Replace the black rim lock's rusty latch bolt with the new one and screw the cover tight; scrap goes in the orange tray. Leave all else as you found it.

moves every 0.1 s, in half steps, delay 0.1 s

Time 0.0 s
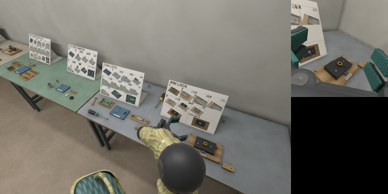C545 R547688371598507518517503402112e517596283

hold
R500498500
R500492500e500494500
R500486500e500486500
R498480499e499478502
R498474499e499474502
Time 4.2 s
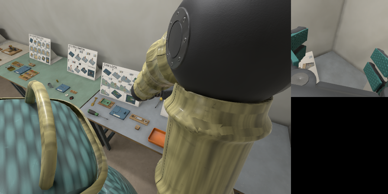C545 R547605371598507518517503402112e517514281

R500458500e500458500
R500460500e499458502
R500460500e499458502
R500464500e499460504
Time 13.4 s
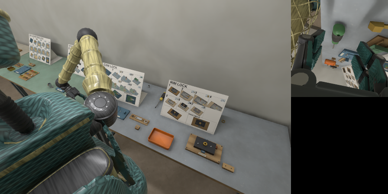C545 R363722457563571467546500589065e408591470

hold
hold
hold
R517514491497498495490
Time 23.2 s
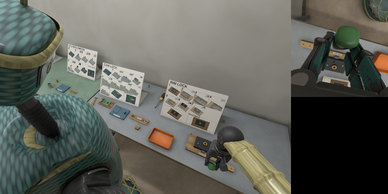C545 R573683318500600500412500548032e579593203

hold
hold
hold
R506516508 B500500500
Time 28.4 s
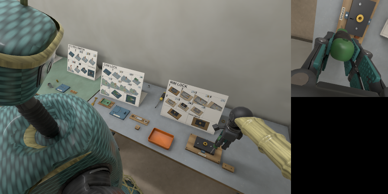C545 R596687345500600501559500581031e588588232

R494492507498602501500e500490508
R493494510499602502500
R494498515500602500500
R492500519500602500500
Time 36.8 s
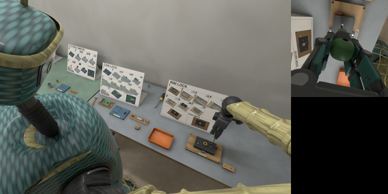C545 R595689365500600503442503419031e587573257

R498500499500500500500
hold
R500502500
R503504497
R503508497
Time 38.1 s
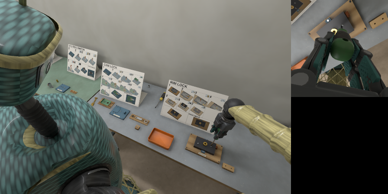C545 R595690361497600502526503403031e589579252

R507514490500400500500
R509514492501398498500
R511514493501400498500e507530490
R513514498500400500500
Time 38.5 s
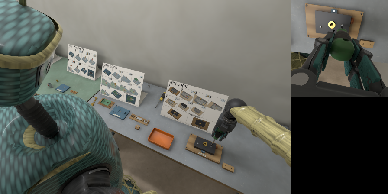C545 R597690359497600499585502447031e590582250

R515514498502400501500
R512514501502398501500
R512514503502396499500
R510514507501396498500
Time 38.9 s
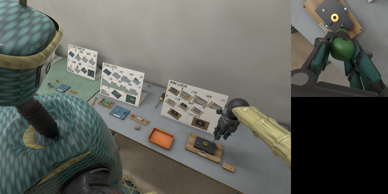C545 R600690358498600497598503518031e591587249

R510514509500396500500
R509514511502396501500
R505514510502394501500
R503514511502394501500
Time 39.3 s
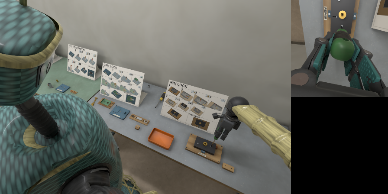C545 R602690360500600496557503582031e591589250

R500514513502396501500
R500514515502396501500e505524504
R496514513502394501500
R495514511502394501500
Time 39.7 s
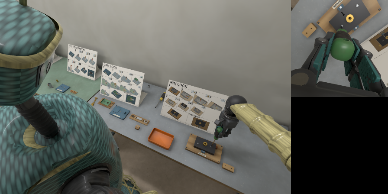C545 R602690363503600497483504599031e592591252

R493514510503396503500
R491514510501396502500
R489512507501400502500
R493504504501434502500
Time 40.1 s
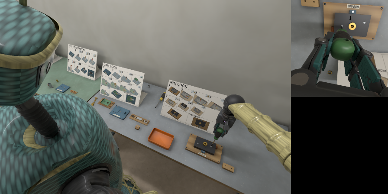C545 R601690365504600499419504559031e592593252

R496496501501480502500
R502494499501534502500
R507494496502578501500e499496496
R506496493500598500500
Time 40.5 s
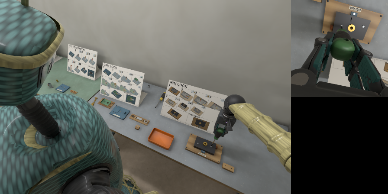C545 R601689365503600500419502559031e592593251

R505498491498602499500
R505498491498604499500
R503500488500604500500e499496498
R500498487500602500500e498498491
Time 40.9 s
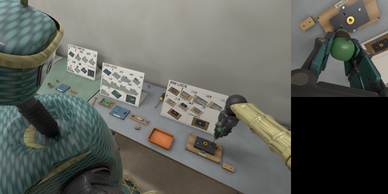C545 R602689363502600497483503599031e592590251

R498498487499602502500
R495498490499602502500
R492500491500604500500
R490500491500604500500
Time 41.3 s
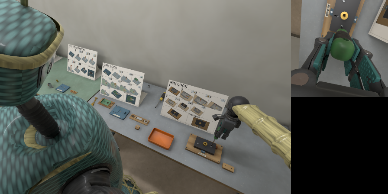C545 R602689360499600497557503582031e591589250

R488498492500602500500
R487500494498604501500e498490493
R488498499499602502500e498492499
R487498500500602500500e497488497
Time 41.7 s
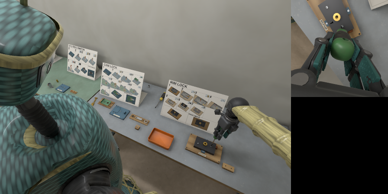C545 R599689359497600498598503518031e591586249

R485498500500600500500
R487498502500598500500
R488498507499598502500
R489500509499598502500
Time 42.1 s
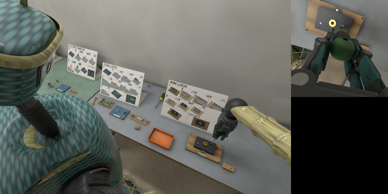C545 R597689359497600500585503447031e590583249

R491500510498600499500
R493498510498600499500e496482513
R494498513500598500500
R497500512500598500500
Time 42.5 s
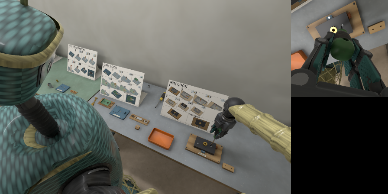C545 R595689361497600502526502403031e589579252

R499500512500600500500
R500498513500602500500
R501498511500590500500
R502498507500552500500
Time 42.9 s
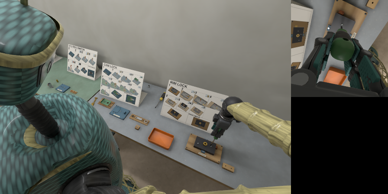C545 R595689364499600503462502408031e587573256

hold
R500498500500502500500
hold
hold
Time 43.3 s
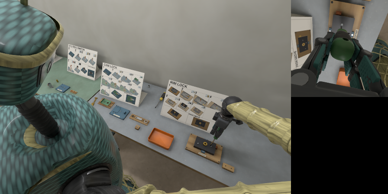C545 R595689364500600503441502419031e587571258

R500498500499500498500
R503500497497500497500
R502504499
R500508500
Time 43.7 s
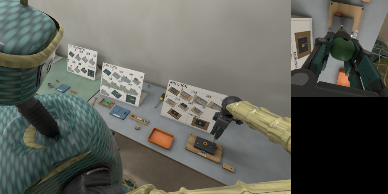C545 R596689364501600502441502419031e586571259

R500510500
R499510498500488500500
R496508493500450500500
R495508488500414500500
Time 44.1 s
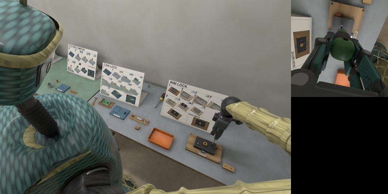C545 R595690364501600502448502414031e587571259

R498508487500400500500e511536470
R500506487500398500500
R501506488500400500500
R505506489500400500500
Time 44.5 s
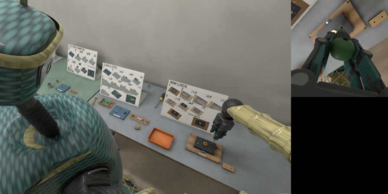C545 R595690361500600502519502402031e588577253

R507506492500400500500
R509506492500400500500
R508506494500400500500
R510506495500400500500
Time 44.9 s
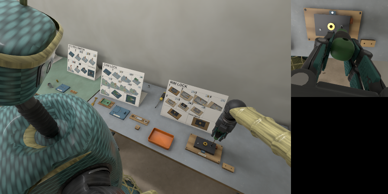C545 R597690359498600501580502440031e589581250

R511506497500400500500
R511506499500400500500
R512506503500400500500
R509506505500400500500
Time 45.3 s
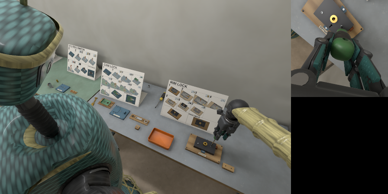C545 R600690358498600499599502511031e590585248

R508506507500398500500e506524502
R508506509500398500500
R507506511500396500500
R505506512500396500500
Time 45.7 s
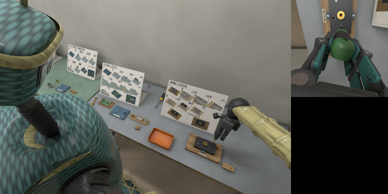C545 R602690360499600498565503576031e591589249

R502506513500396500500
R500506515500396500500
R496506513500394500500
R494506513502392501500
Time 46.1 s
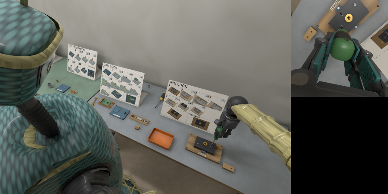C545 R602690363501600497493503600031e592591251

R493506510501392502500
R491506510499392502500
R489506509499392502500
R490500505499420502500e503514497
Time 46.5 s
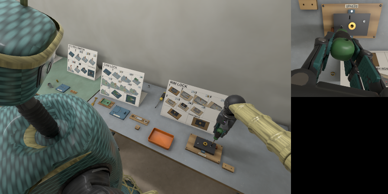C545 R601690365503600498423503564031e592592252

R493490502500464500500
R501486498499518502500
R507490496499570502500
R508498494499600502500
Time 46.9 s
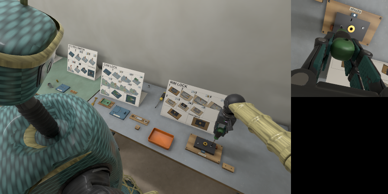C545 R601689365502600499417502555031e592593252

R507500492500606500500
R505498489500606500500e498494493
R504498487500606500500
R502498486500604500500
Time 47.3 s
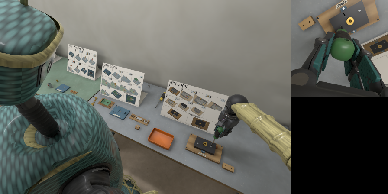C545 R602689363500600498481502598031e592591251

R497498489500602500500
R493498489498602501500
R493498489498604501500
R492498491500604500500e497492489
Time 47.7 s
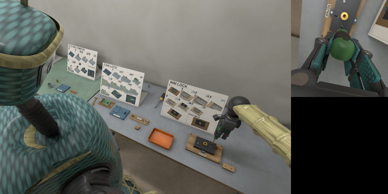C545 R602688360499600497555503583031e591588250

R488500492500602500500
R487498494500600500500
R488498497500600500500
R485498500500600500500
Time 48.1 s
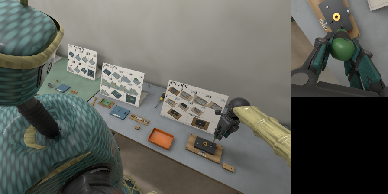C545 R600688358498600499598502522031e590585248

R485500502500598500500
R487498502500598500500e496486505
R488498505499600502500e497488503
R489500507499600502500
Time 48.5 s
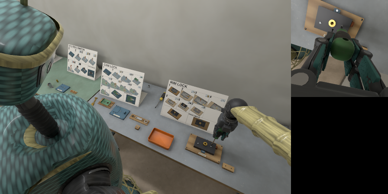C545 R597688359498600501587502450031e589581249

R491500510500598500500
R493498510500598500500
R493498510500600500500
R496498513500602500500e493478523
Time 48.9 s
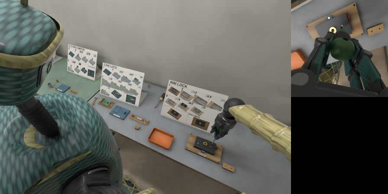C545 R595689361499600502530502405031e588577252

R500498515500604500500e493476525
R500498513498604499500e492474527
R503498511498594499500
R502498509500556500500
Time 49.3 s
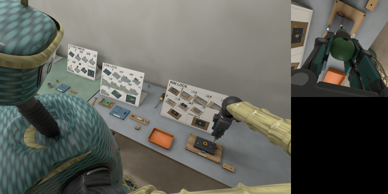C545 R595689363501600502455502411031e587572257

hold
hold
hold
R498500499
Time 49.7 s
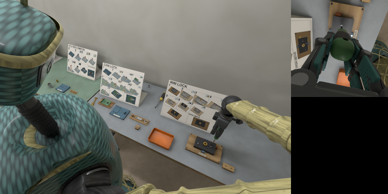C545 R596689364501600502441502419031e586570259

hold
R498500499
hold
hold
R498498499
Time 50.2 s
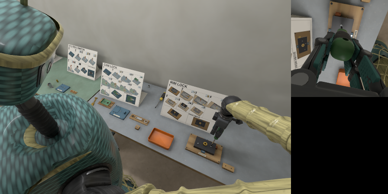C545 R595689364501600502442502419031e586570259

hold
R498500499
R500504500500502500500
R502508501
R502510501
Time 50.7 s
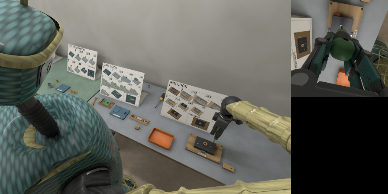C545 R595689364501600502441502419031e586570259

R500510500501490498500
R497512495501452498500
R497512491501416498500
R500512487502400501500
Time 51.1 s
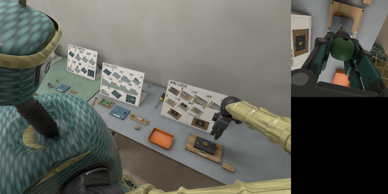C545 R595689364501600501454502411031e587571259

R502512486502398501500
R503512488502400501500
R505512491502400501500
R507512492500398500500
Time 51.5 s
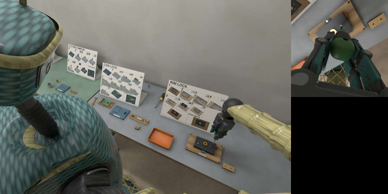C545 R595689360500600502525502403031e588576253

R509512492502400501500
R508512494502400501500
R509512497502398501500
R511512499501400502500
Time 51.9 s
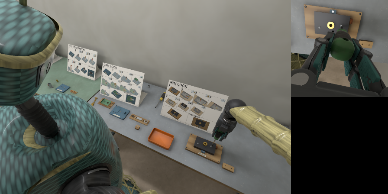C545 R597689359499600500584501446031e589580250

R510512501501400502500
R512506501500400500500e507530496
R512506503500400500500e506524500
R510506507500398500500e505520504
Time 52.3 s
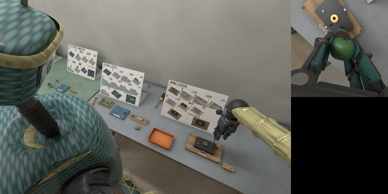C545 R600690358498600499598502518031e590585249

R508506509500396500500
R507506511500396500500
R505506512500396500500
R502506513500396500500
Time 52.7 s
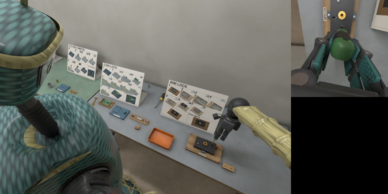C545 R602690360499600498559502581031e591589249

R500506515500396500500
R498506514500396500500
R494506513500394500500
R492506512499392502500
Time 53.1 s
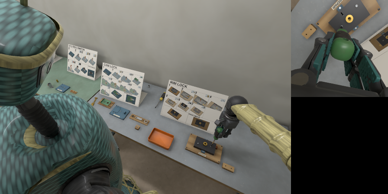C545 R602690363501600497485503599031e592590252

R490506512499392502500
R489506509499390502500
R490500505499416502500
R493492502501460502500
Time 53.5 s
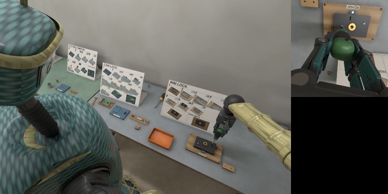C545 R601690365503600498418504557031e592592253

R501486498501512502500e500502494
R506488495499566502500e499496496
R508494494500598500500e499492498
R506498493500606500500
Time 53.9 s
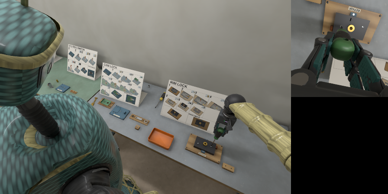C545 R601688365502600499421502562031e592592252

R505500489500606500500
R504498487500606500500
R501498488500604500500
R497498489499604502500
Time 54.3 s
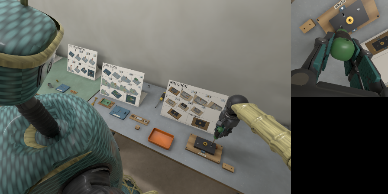C545 R602688362501600498489502599031e592589251

R495498490499602502500e498494493
R493498489499602502500
R491500489500604500500
R488500490500604500500
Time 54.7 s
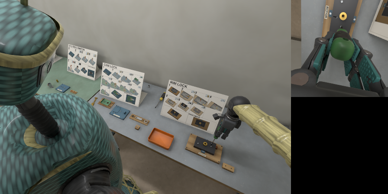C545 R602688360498600498561503579031e591587249

R487498496499600502500
R486498498499600502500
R485498500498600499500e497488497
R485498500498598499500e496486499
